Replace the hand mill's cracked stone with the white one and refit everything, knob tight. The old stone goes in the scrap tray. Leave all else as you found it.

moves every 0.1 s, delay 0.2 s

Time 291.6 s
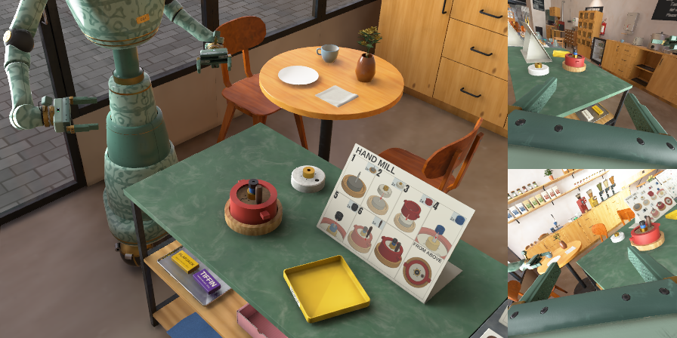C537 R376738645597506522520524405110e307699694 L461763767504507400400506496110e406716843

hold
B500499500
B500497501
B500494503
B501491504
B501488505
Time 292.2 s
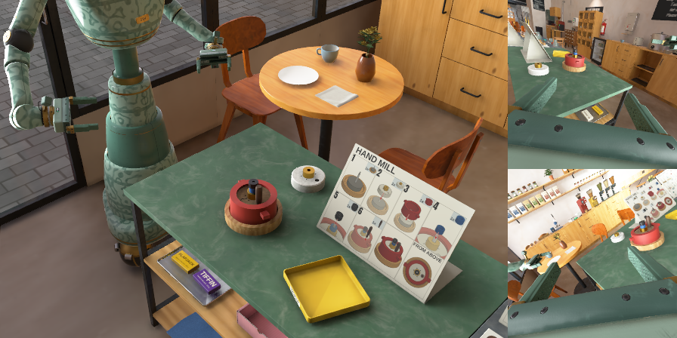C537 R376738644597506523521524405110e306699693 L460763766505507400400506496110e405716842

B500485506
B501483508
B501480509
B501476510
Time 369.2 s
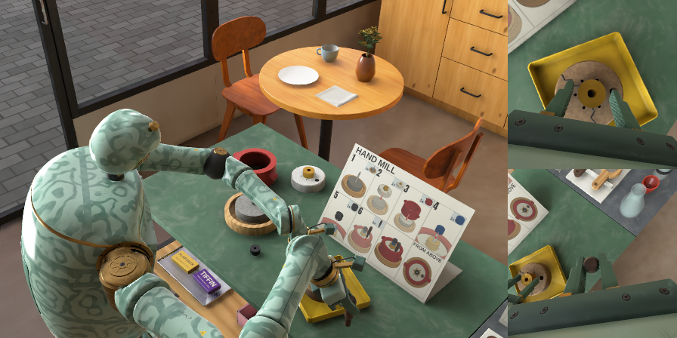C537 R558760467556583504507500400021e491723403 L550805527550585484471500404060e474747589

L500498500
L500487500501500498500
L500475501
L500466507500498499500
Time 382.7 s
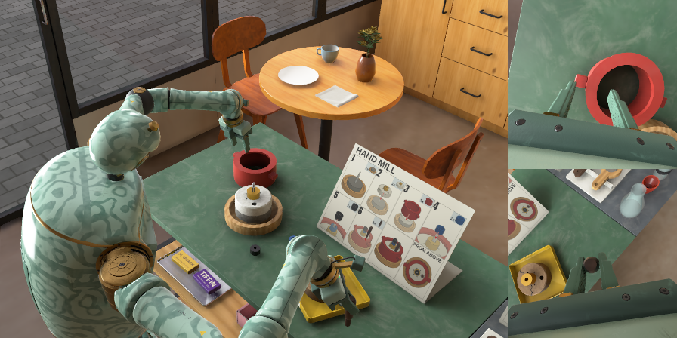C537 R558760467556583504507500400021e491723403 L490794671516597518573500432053e409731650

hold
L500500500
hold
L500500500
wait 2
L500508500
L501515500
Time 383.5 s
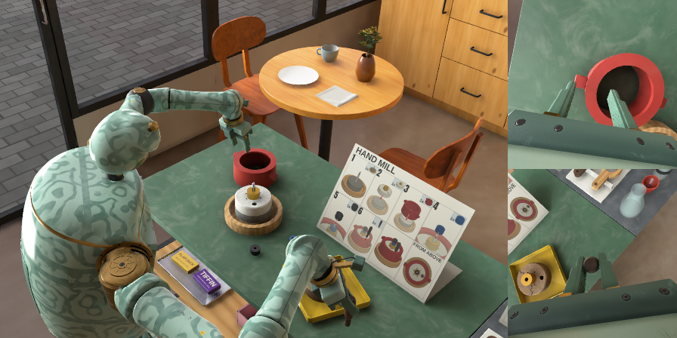C537 R558760467556583504507500400021e491723403 L490794671516597518573500432053e410731650

L501517500
L500514500
L499507500
hold
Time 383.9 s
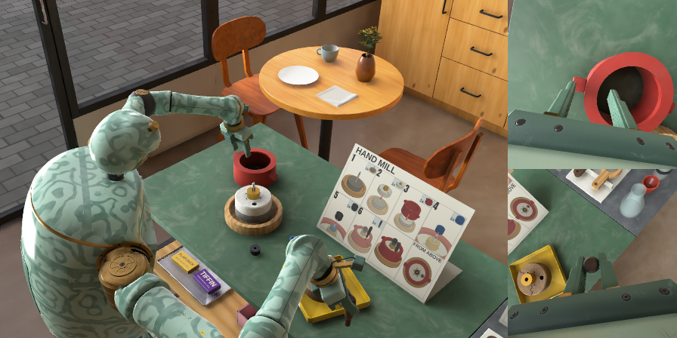C537 R558760467556583504507500400021e491723403 L491801671516597518573500432053e411734650

hold
hold
L500500500500500500460
L500500500500500500460
L500500499500500500460
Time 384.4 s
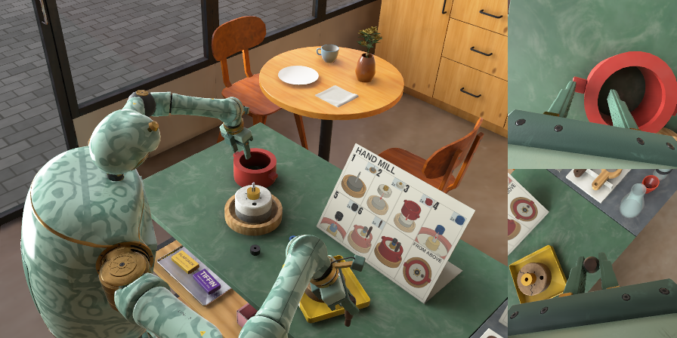C537 R558760467556583504507500400021e491723403 L491801671516597518573500432035e411734650

L499499499500500500478
hold
hold
L500494500
L500486500
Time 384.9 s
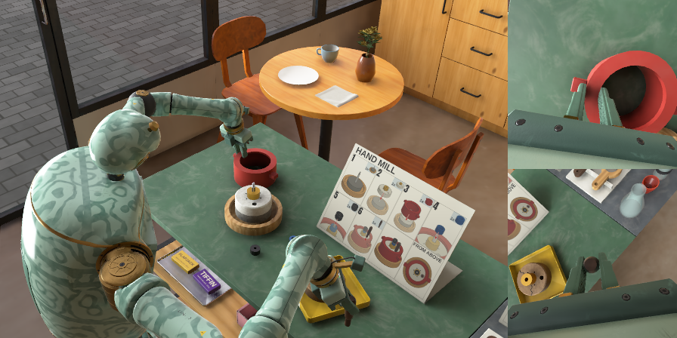C537 R558760467556583504507500400021e491723403 L490801671516597518573500432021e411734650

L500474498
L499461494499501499500
L499454489499502499500
L500453484500503500500e498484501
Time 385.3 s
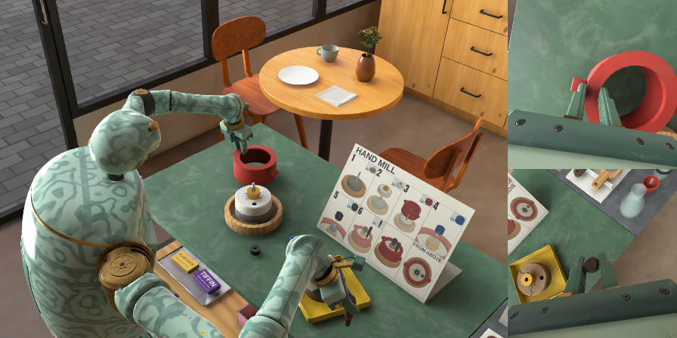C537 R558760467556583504507500400021e491723403 L491793670516597518573501432021e410731650

L501455477500504500500
L502457470499506500500
L502462465499507500500
L502467460499508500500
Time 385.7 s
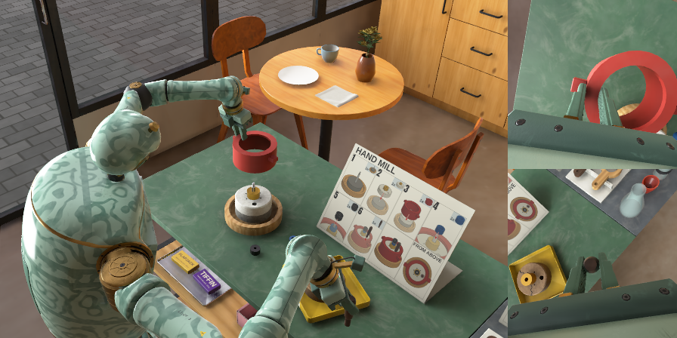C537 R558760467555583504507500400021e491723403 L491771661517597517568501427021e409725650

L502472456500509500500
L503477453500510500500
L503484451499510500500
L503490449499510500500
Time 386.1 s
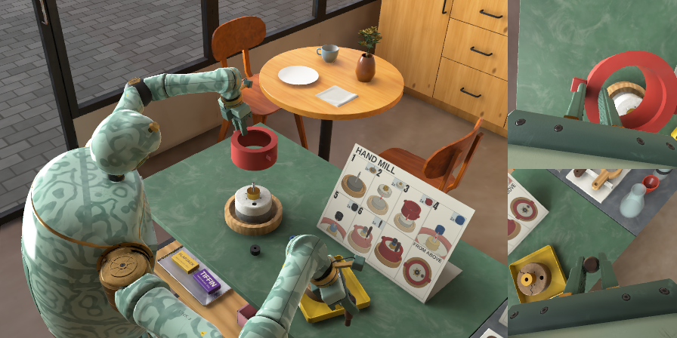C537 R558760467556583504507500400021e491723403 L492759642519597515558501418021e411721650

L502499453499509500500
L502508463499507500500
L502518476499505500500
L501527489e500509501
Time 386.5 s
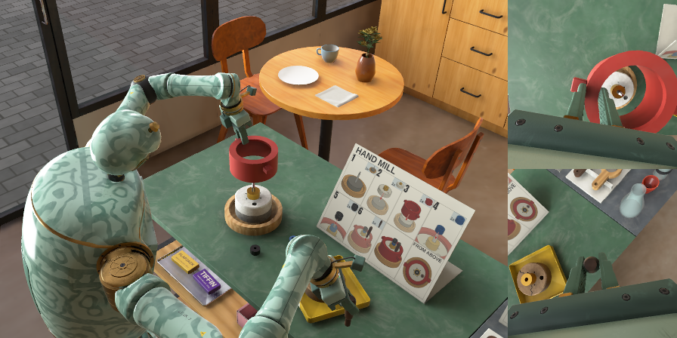C537 R558760467556583504507500400021e491723403 L492758625521597512548501412021e417720648

L500529497e495509502
L499525500
L499517499
L499507499
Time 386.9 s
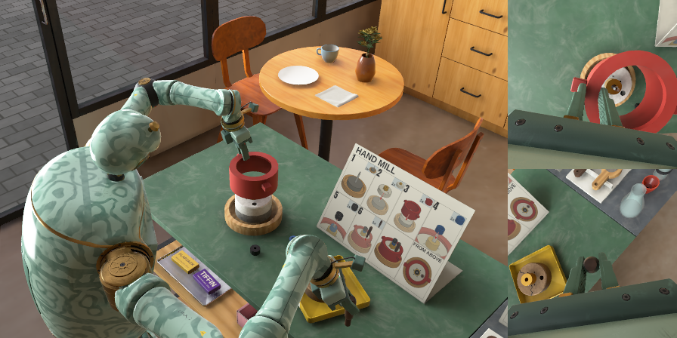C537 R558760467556583504507500400021e491723403 L493771620521597511545500411021e417724649

hold
L499498500
hold
L500504500500500499500
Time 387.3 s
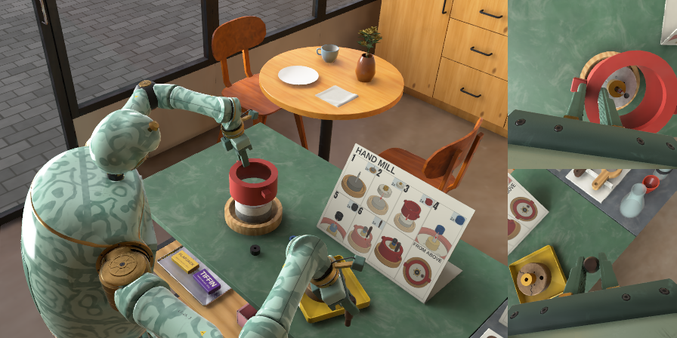C537 R558760467556583504507500400021e491723403 L493773620521597511545500411021e417724649

L499514501500500498500
L499523501
L499528501500501499500
L499529501
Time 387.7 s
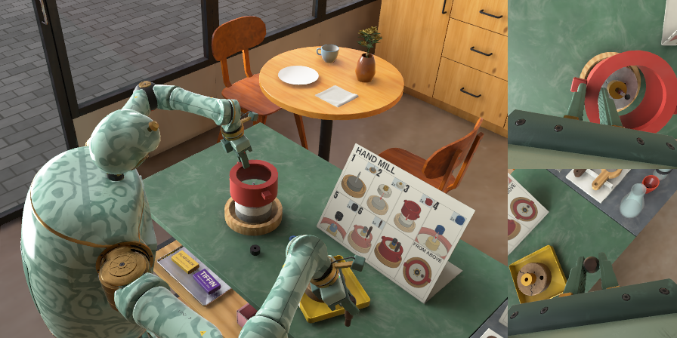C537 R558760467556583504507500400021e491723403 L493779621522597511545500411021e416727649

L499526500500500499500
L499520500
L499513500
L499509500
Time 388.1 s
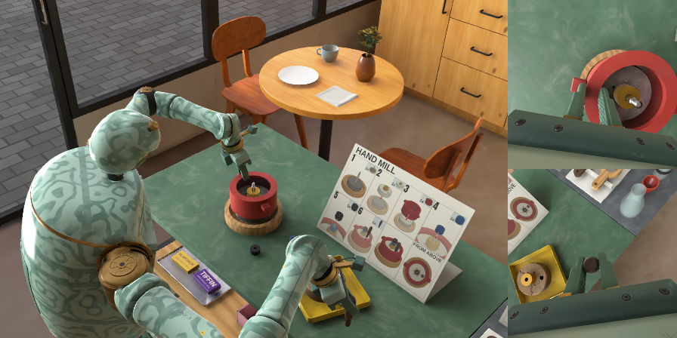C537 R558760467556583504507500400021e491723403 L492790621523597511545500411021e416732649

L500508499
L500506500
L499504501
hold
